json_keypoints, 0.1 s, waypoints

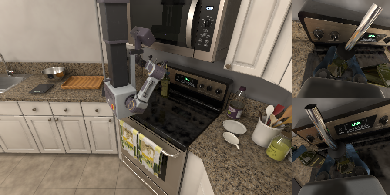R 444 22 303, 86 28 -42, 31 -95 1, 23. L 445 192 288, 90 5 -43, 6 -100 0, 24. Base. Camera -337 -1029 794, 42 76 -50, 88 -48 1
{"right": {"points": [340.3, -11.4, 353.2, 437.4, 42.5, 302.9, 450.7, 1.6, 303.1]}, "left": {"points": [336.6, 185.4, 339.1, 446.1, 169.5, 287.7, 443.6, 213.9, 287.8]}, "base": [0.0, 0.0, 0.000]}

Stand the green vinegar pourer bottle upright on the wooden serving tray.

{"right": {"points": [340.5, -12.2, 354.6, 440.6, 31.9, 304.3, 447.0, 12.7, 304.4]}, "left": {"points": [335.6, 184.5, 340.2, 444.7, 181.1, 289.4, 443.6, 201.1, 289.5]}, "base": [-20.8, 52.0, 0.128]}
